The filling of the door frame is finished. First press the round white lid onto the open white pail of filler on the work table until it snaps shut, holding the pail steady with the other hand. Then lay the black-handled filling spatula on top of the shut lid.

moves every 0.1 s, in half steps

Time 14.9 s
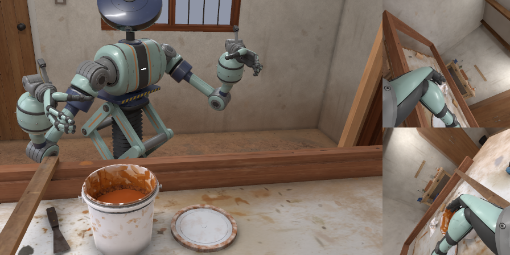C524 R422596487598511486483530406096t515488623i521606624m504606625r487607622e363661544 L550575573456509411411483542096t515512623i521394624m504394625r487393622e538642660

R498500503 L496498502
Rm500498500 L496498502
Ri498500500m500481499r500489501
Ri496500500m500456485r500458494
Ri495500500m502444462r502436467
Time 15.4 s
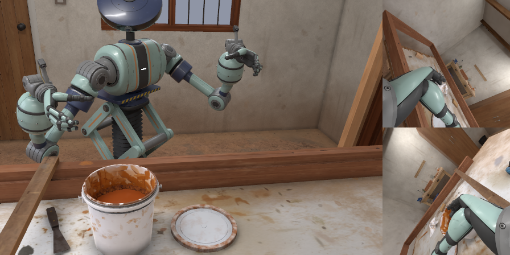C524 R422597487598511486483530406093t515488623i519606624m504586623r487592623e363661544 L550575573456509411411483542096t515512623i521394624m504394625r487393622e538642660

Rm502457456r503448447
Ri498500500m502481467r502476456
Rr501496478
Rm500499493r500499493
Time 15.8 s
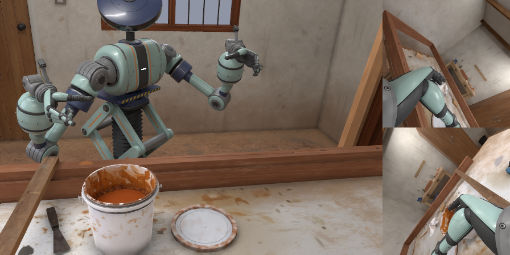C524 R422597487598511486483530406072t515488623i516605624m506544579r490540571e363661544 L550575573456509411411483542096t515512623i521394624m504394625r487393622e538642660

Rm500500496r500500495
R497496501
R498494499
R505490496497500501500r500500499
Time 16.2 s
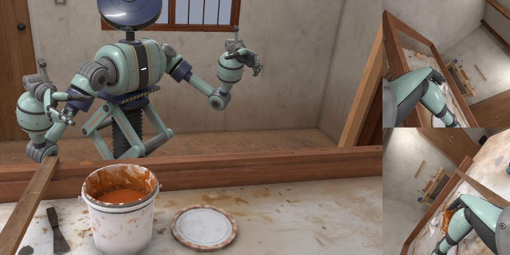C524 R423596487598511486483530406072t515488623i516605624m506544575r490540567e363661543 L550575573456509411411483542096t515512623i521394624m504394625r487393622e538642660

R512484493496498502500e492480480
R517478492493498503500e485472475
R522474489492498504500e484464470
R529470486491498506500e483458464
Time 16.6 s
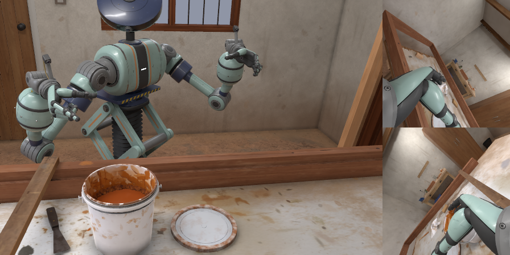C524 R427592485598513487484526405072t515488623i516605624m506544575r490540566e361657539 L550575573456509411411483542096t515512623i521394624m504394625r487393622e538642660

R536464486489496505500e483450462
R543462486488496507500e480442458
R551464486487494508500e483436454
R559464487486494510500e484428453
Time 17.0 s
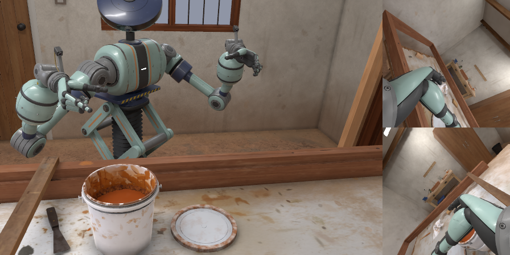C524 R438585481598518489486515402072t515488623i516605624m506544575r490540566e357646532 L550575573456509411411483542096t515512623i521394624m504394625r487393622e538642660

R566466489484494509500e487420452
R572468491483492510500e488412453
R577474494484492513500e494404452
R580478496484492513500e500398454
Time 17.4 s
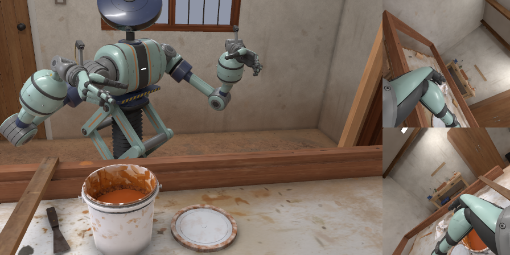C524 R452580479596525492490504401072t515488623i516605624m506544575r490540566e354630523 L550575573456509411411483542096t515512623i521394624m504394625r487393622e538642660

R582486500481490514500e505396457
R584492504481488514500e510390461
R585500507482488516500
R584508509483488518500
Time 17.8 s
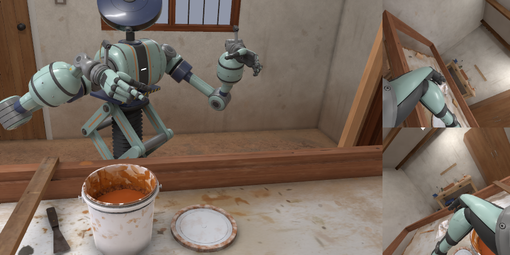C524 R473579480593536496500489401072t515488623i516605624m506544575r490540566e356611516 L550575573456509411411483542096t515512623i521394624m504394625r487393622e538642660

R580516511482488519500
R573522511482486519500
R567528512482486519500
R561532513485486519500e548390487
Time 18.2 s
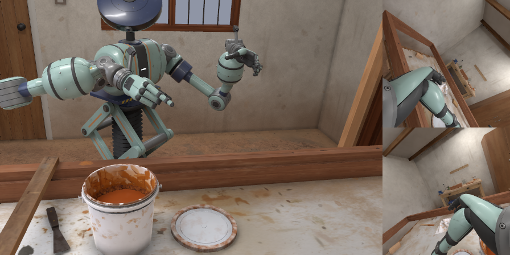C524 R489586482587549500513477403072t515488623i516605624m506544575r490540566e361593512 L550575573456509411411483542096t515512623i521394624m504394625r487393622e538642660

R556534514485486519500e552392492
R546534510485488519500e555404494
R539538510486488517500e557412498
R532536510489488517500e559414502
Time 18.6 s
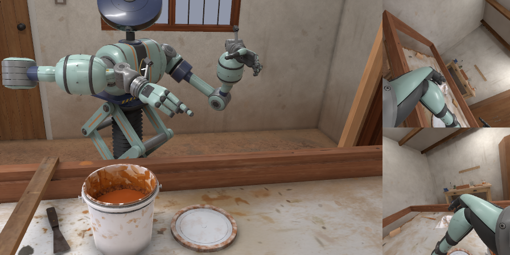C524 R499595484580561502525470408072t515488623i516605624m506544575r490540566e369576511 L550575573456509411411483542096t515512623i521394624m504394625r487393622e538642660

R526534508489488517500e558424503
R520528506490490515500e559438502
R515526506493492514500e555450501
R511522505495494511500e552458502
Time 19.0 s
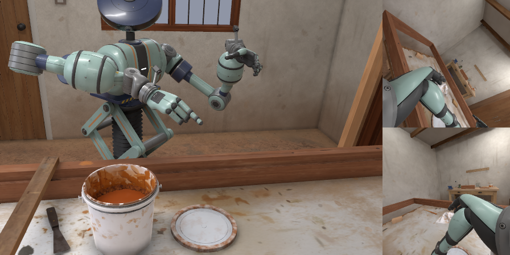C524 R504601485573568504534468412072t515488623i516605624m506544575r490540566e376565513 L550575573456509411411483542096t515512623i521394624m504394625r487393622e538642660

R505518503494494508500e548466501
R503510502495496507500e539474500
R499504502498498503500e536482498
hold
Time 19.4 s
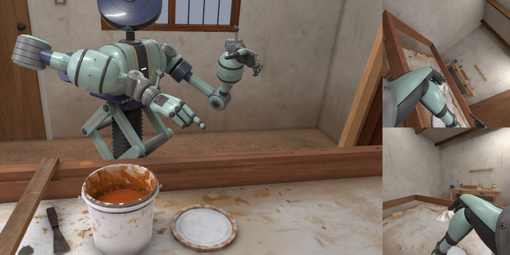C524 R505604486569572504539467414072t515488623i516605624m506544575r490540566e379560514 L550575573456509411411483542096t515512623i521394624m504394625r487393622e538642660

R496498502
hold
hold
hold
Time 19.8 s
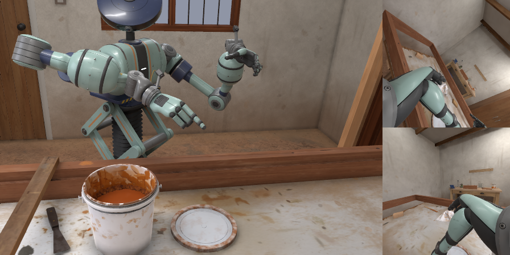C524 R506604486570572504539467414072t515488623i516605624m506544575r490540566e379560514 L550575573456509411411483542096t515512623i521394624m504394625r487393622e538642660

hold
hold
R490496500
hold
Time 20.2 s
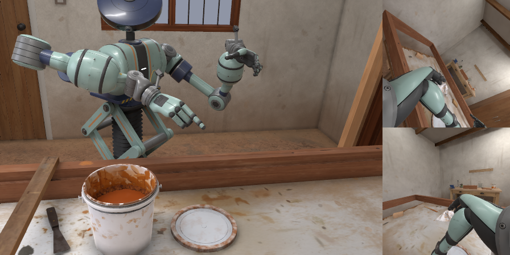C524 R505604486570572504539467414072t515488623i516605624m506544575r490540566e379560514 L550575573456509411411483542096t515512623i521394624m504394625r487393622e538642660

hold
hold
R494520501497498505500t500501500i500499500
R494546498495496511500t500504501i499496501
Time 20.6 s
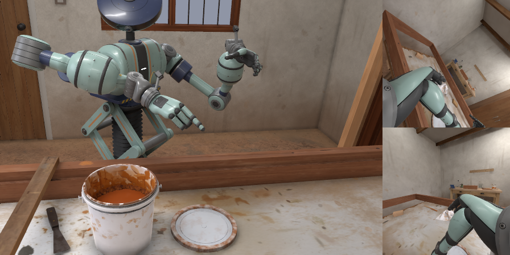C524 R505607486568573504541467415071t515489623i516604624m506544575r490540566e379561513 L550575573456509411411483542096t515512623i521394624m504394625r487393622e538642660

R492568497493494517500t500507501i499493501
R495576497492494519500t500510501i500491501
R494582498492494519500t500511501i500490501
R494582498492494519500t500511500i500490500
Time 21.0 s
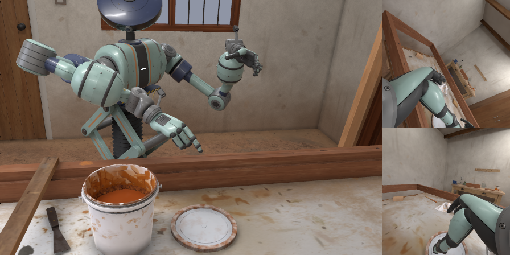C524 R504624485557582503549469418054t515500625i515593625m506544575r490540566e383563511 L550575573456509411411483542096t515512623i521394624m504394625r487393622e538642660

R492580497492494519500t500511500i500489500
R492582497492494519500t500511500i500489500e563510485
R492580497492496516500t500511500i500489500e563514485
R494580498492496516500t500511500i500489500e563520485
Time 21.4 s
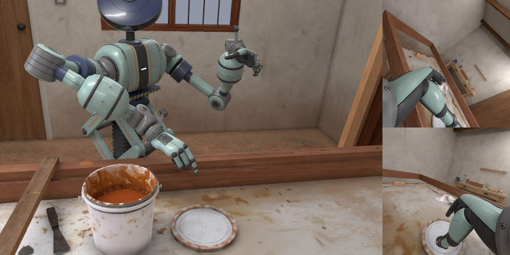C524 R502642484546589500556471422034t515513625i515580625m506544575r490540566e390566508 L550575573456509411411483542096t515512623i521394624m504394625r487393622e538642660

R492582497493496517500t500510500i500489500
R492580494494494515500t500509500i500495500
R490576490495494514500t500503500i500495500
R486572488495494511500t500503500i500497500
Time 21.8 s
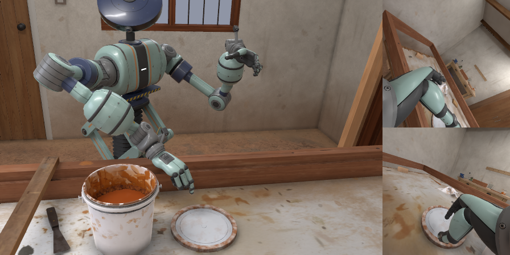C524 R501660483536593498562474426021t515522625i515572625m506544575r490540566e397572506 L550575573456509411411483542096t515512623i521394624m504394625r487393622e538642660

R485556490496496509500t500502499i500496499
R485540490498496506500t501512497i501488497m500500498r500500498
R492520494t500502500i500499500m500500499r501500500
R494506498t500505499i500495499m500500499r500500499
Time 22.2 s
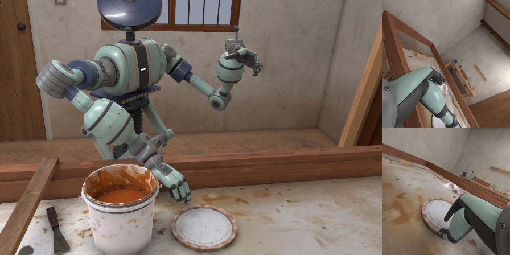C524 R499668481533595498565476428012t516528623i516565624m506544573r490540565e399577504 L550575573456509411411483542096t515512623i521394624m504394625r487393622e538642660

Rt499495501i499505501m500500501r500500501
Ri499503501
hold
hold
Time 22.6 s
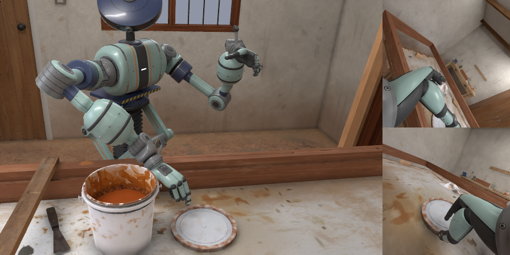C524 R499668481533594498565476428017t515525624i515569626m506544574r490540566e399577504 L550575573456509411411483542096t515512623i521394624m504394625r487393622e538642660

hold
R499496502
hold
hold
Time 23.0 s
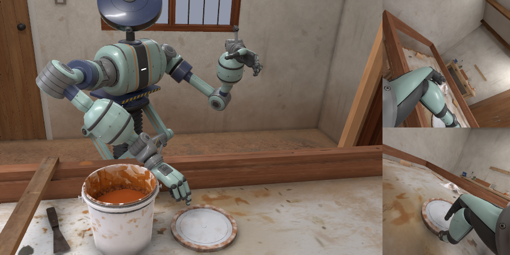C524 R499667481533594498565476428017t515524624i515569626m506544574r490540566e399577504 L550575573456509411411483542096t515512623i521394624m504394625r487393622e538642660

hold
R498512499502500504500
R500524500504502505500
R500528500504502505500
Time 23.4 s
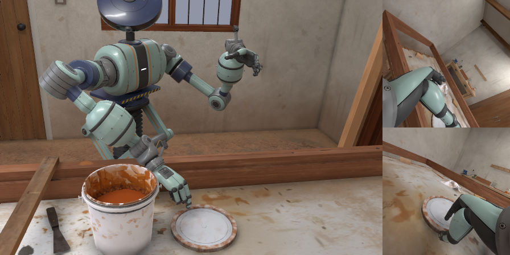C524 R499671481530595499565479427017t515524624i515569626m506544574r490540566e402577504 L550575573456509411411483542096t515512623i521394624m504394625r487393622e538642660

R500526500503500502500
R500520500
R497516501
hold
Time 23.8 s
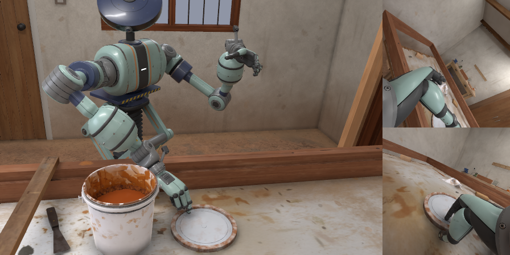C524 R500675481530595500565480427017t515525624i515569626m506544574r490540566e404580503 L550575573456509411411483542096t515512623i521394624m504394625r487393622e538642660

R494502501
Rt500499501e533500501
hold
hold
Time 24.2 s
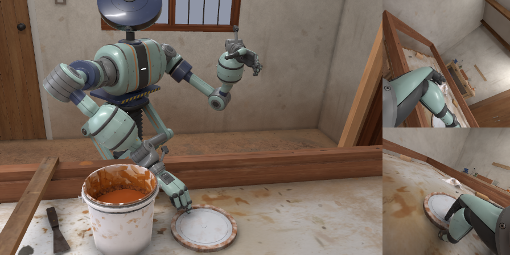C524 R500675481530595500565480427016t515525624i515569626m506544574r490540566e404579503 L550575573456509411411483542096t515512623i521394624m504394625r487393622e538642660

R498502503493502510500t500500501i500497500
R501502506485506519500t500504500i500494500
R504504505482506519500t499504500i500494500
R502506504483504518500t499505500i500494500
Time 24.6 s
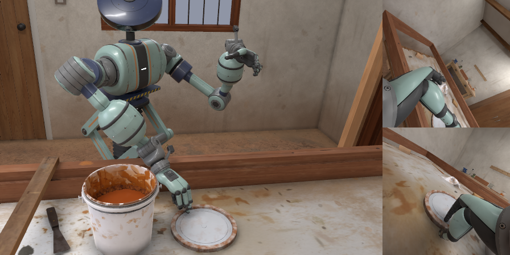C524 R500675481519598491565480427010t516529624i515564626m506544574r490540566e413574505 L550575573456509411411483542096t515512623i521394624m504394625r487393622e538642660

R497506501490504510500t500504500i501494500
R496506499495502504500t500504500i501493500
Rt500505500i501492500
Rt500505500i500497499
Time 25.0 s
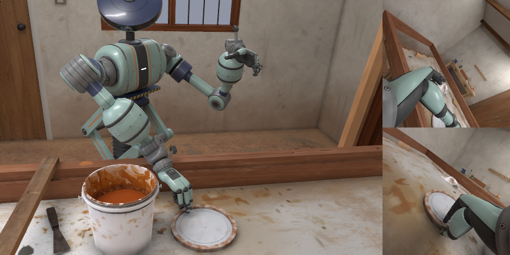C524 R500675481517598487565479427004t516533625i516561627m506544574r490540566e417572506 L550575573456509411411483542096t515512623i521394624m504394625r487393622e538642660

Rt500503499i501492498
Rt501512496i503483494m500500498r500500498
Rt502520492i505474489m500500497r500500497
Rt502523490i505472487m500500497
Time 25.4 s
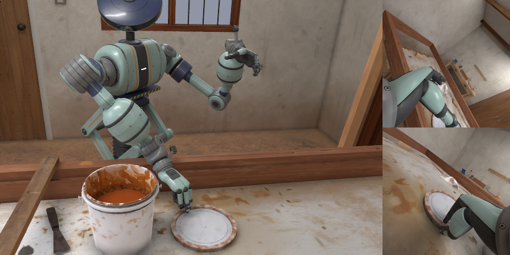C524 R500675481517598486565479427002t516534624i516559626m506544573r490540564e416573506 L550575573456509411411483542096t515512623i521394624m504394625r487393622e538642660

Rt502524490i505473488m500500497r500500497
R493504503i505474489m500500497r500500497
R493498503t502523491m500500497
R493492503m500500497r500500497
R496488502
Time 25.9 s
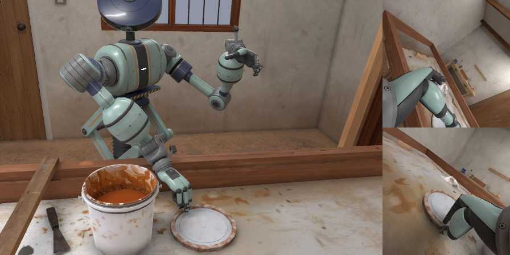C524 R500674481516598487565480427001t516534624i516556626m506544568r490540560e416572507 L550575573456509411411483542096t515512623i521394624m504394625r487393622e538642660

R496482502t502521492i504479491m500500497r500501497
R496482502t501513495i503484493m500500497
R497480501t501513495i503485493r500501499
R497476501t499495502i499504501m500499509r500499508
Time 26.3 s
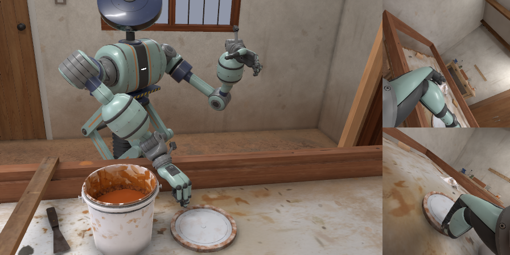C524 R500671481516598487565480427000t516541622i517550624m506544565r490541557e415569507 L550575573456509411411483542096t515512623i521394624m504394625r487393622e538642660

R497474501t499499502i500501501
R497478501m500500508
R497486501t500503501
Rt500505500i500498500r500500501
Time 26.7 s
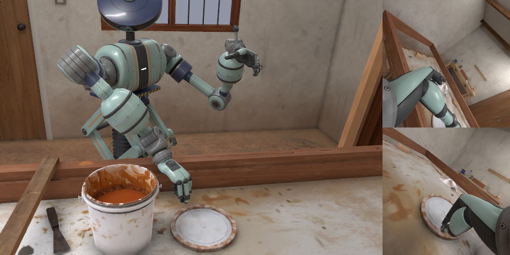C524 R500667481516598487565480427000t515539625i517552625m506543574r490540565e414566508 L550575573456509411411483542096t515512623i521394624m504394625r487393622e538642660

Rt501508497i501493497m500500499r500500499
Rt502518493i503482493m500500497r500500497
hold
R498498503t501509497i501493498m500500497r500500497
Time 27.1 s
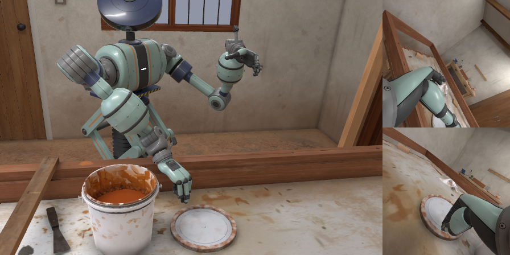C524 R500667481516598487565480427000t515541624i517551625m506543572r490540563e414566508 L550575573456509411411483542096t515512623i521394624m504394625r487393622e538642660

Rt501504498i500499499m500500499
Rt498484503i499523503m499503514r500499506
Rt500455501i499552498m498528539r499507531
Rt501432489i502571485m498567541r497546552
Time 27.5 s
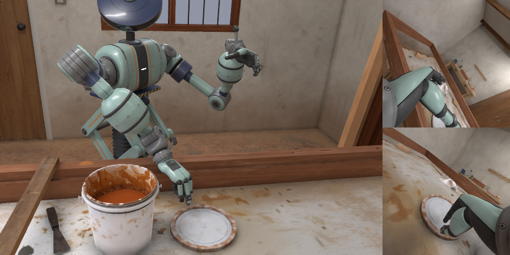C524 R500667481516598487565480427003t514535625i516562627m506544579r490539566e414566508 L550575573456509411411483542096t515512623i521394624m504394625r487393622e538642660

Rt499441484i502555482m499581522r492582538
Rt499463483i505530484r496579514
Rt498483489i503509494r503547494
Rt502493494i503505496m500510496r504514494
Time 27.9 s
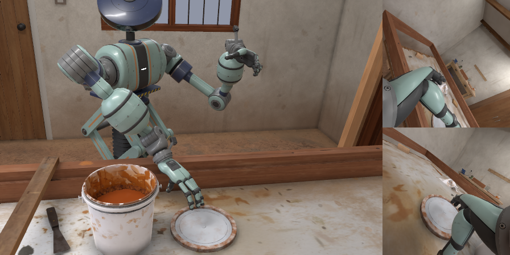C524 R500667481516598487565480427096t513468612i519627611m504624611r484618611e414566508 L550575573456509411411483542096t515512623i521394624m504394625r487393622e538642660

Ri501503497m500504498r503509495
Rt501499497i501502497
R498496499t500500498
R512488486503502502500t500500499e537500506
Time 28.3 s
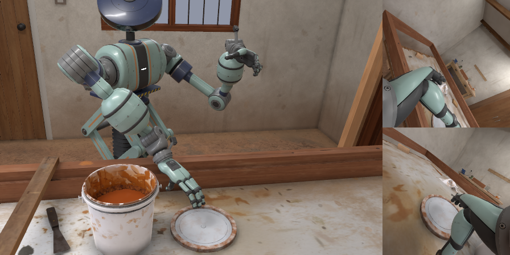C524 R500667481516598487565480427096t515464607i521630607m504630608r488630605e415566508 L550575573456509411411483542096t515512623i521394624m504394625r487393622e538642660

R526478472508504506500e551492513
R538470463512508508500e569490520
R541470458513508509500e581490526 L499500502
R543476459512508508500e585502524
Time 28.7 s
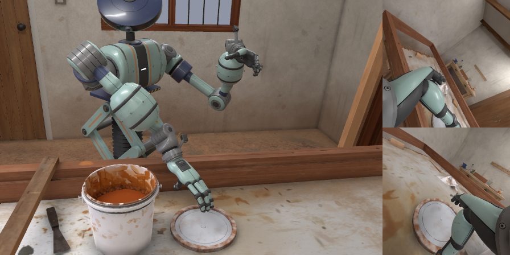C524 R507662474510599494563489423096t515464606i521630607m504630608r488630605e423562512 L550575573456509411411483542096t515512623i521394624m504394625r487393622e538642660

R541482460510508507500e573526511
R535490466510506507500e553548497
R527496470510506507500e540560491
R518498481508504503500e531556490
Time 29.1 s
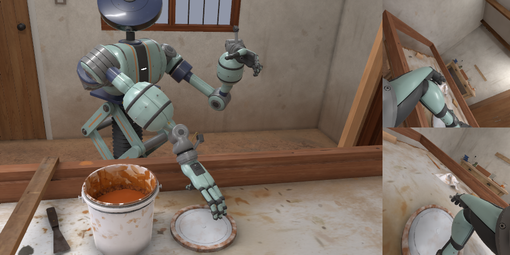C524 R516660465505600502559499419096t515464606i521630607m504630608r488630605e431567512 L550575573456509411411483542096t515512623i521394624m504394625r487393622e538642660

Re523538494
hold
hold
hold
